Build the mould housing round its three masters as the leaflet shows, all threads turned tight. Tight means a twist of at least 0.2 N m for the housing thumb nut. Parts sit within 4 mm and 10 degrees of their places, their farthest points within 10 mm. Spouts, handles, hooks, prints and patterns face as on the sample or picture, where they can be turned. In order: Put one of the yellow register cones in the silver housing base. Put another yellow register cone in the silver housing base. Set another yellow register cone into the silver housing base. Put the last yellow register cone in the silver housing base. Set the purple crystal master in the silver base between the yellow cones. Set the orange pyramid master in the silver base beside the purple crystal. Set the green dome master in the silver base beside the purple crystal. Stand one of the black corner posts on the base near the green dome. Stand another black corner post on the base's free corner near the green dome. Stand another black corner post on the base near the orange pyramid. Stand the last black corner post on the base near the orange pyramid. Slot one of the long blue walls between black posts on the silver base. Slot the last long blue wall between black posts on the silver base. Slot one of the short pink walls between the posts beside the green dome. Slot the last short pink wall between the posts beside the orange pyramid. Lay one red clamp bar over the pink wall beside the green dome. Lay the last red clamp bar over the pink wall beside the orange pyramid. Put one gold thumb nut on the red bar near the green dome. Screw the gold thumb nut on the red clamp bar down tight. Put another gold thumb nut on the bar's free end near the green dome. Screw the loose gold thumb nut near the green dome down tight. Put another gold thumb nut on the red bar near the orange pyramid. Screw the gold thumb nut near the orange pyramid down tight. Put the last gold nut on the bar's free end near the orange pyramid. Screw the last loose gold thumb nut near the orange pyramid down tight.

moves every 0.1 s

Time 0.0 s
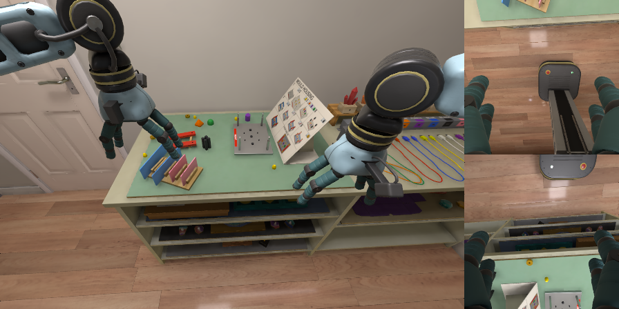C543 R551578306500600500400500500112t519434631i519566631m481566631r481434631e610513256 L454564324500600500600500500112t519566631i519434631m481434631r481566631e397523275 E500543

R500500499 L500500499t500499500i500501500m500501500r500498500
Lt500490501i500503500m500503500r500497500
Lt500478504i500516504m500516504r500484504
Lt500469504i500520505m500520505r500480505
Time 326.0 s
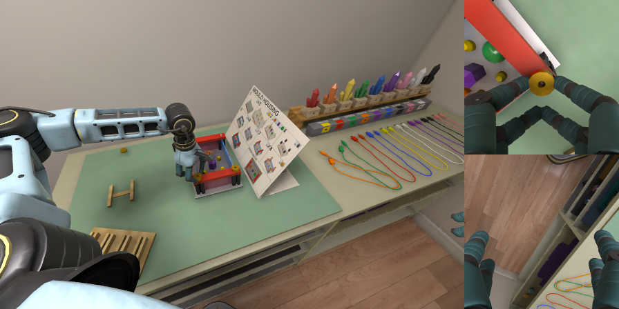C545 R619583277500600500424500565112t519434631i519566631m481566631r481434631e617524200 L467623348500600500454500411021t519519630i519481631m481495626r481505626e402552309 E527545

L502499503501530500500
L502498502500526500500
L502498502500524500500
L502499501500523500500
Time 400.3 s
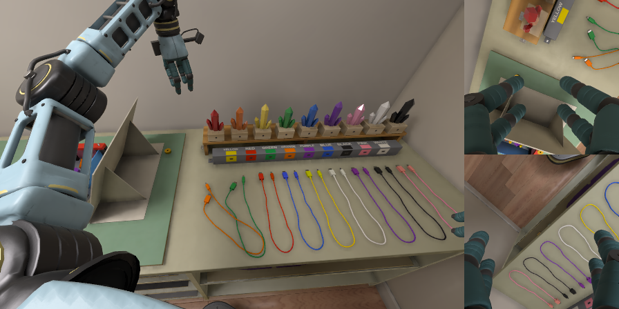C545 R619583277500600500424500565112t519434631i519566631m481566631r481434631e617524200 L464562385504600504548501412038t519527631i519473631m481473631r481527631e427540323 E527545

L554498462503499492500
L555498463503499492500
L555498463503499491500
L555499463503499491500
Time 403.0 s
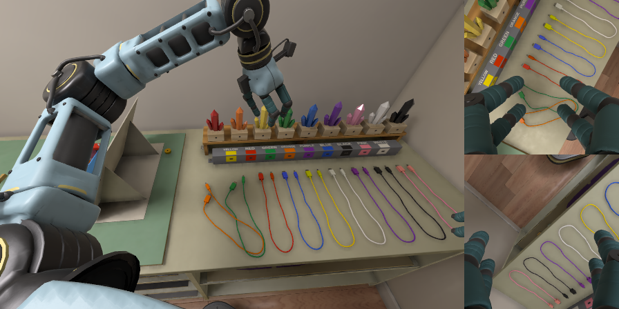C545 R619583277500600500424500565112t519434631i519566631m481566631r481434631e617524200 L523562347534593514553493416038t519527631i519473631m481473631r481527631e435541326 E527545

L512509471472489484500e487511499
L514506464464484481500e483514498
L516500459454480479500e480519497
L516490457444475478500e476523495
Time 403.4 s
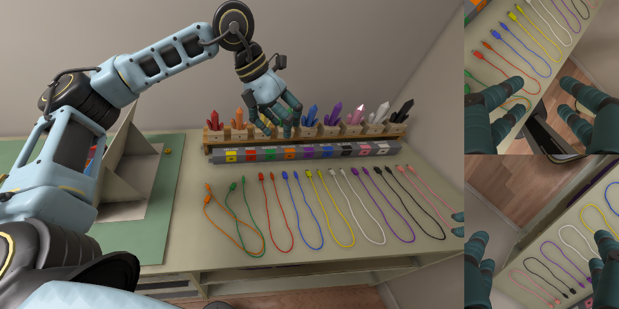C545 R619583277500600500424500565112t519434631i519566631m481566631r481434631e617524200 L529564334554583485560450438038t519527631i519473631m481473631r481527631e430546325 E527545

L514479461434470479500e474525493
L510467470424466482500e471523489
L505458486413464485500e467523486
L499454508404463488500e466521483
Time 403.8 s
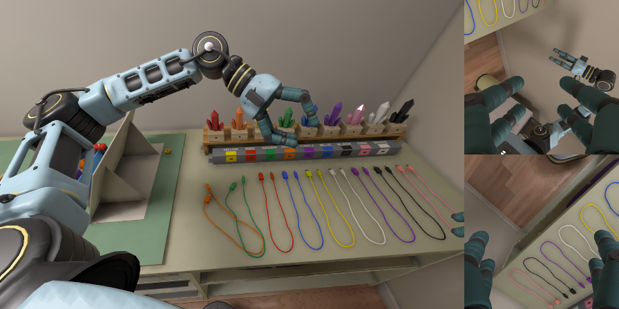C545 R619583277500600500424500565112t519434631i519566631m481566631r481434631e617524200 L535553322582539458552419526038t519527631i519473631m481473631r481527631e420553322 E527545

L492459533395462491500
L484473556388462494500
L474497574382463495500
L463527583378463495500
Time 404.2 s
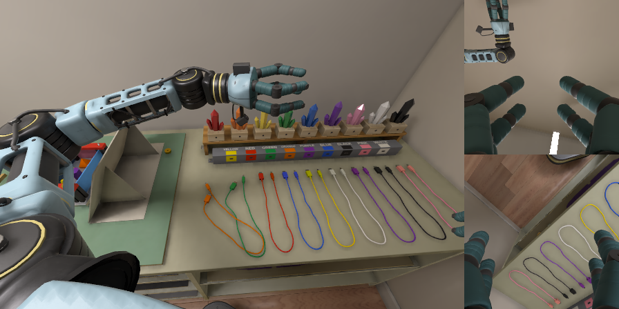C545 R619583277500600500424500565112t519434631i519566631m481566631r481434631e617524200 L532541335598491481518497598038t519527631i519473631m481473631r481527631e407559314 E527545

L452559581376462495500
L441589567375459494500
L433611542377454493500
L429615513385450493500
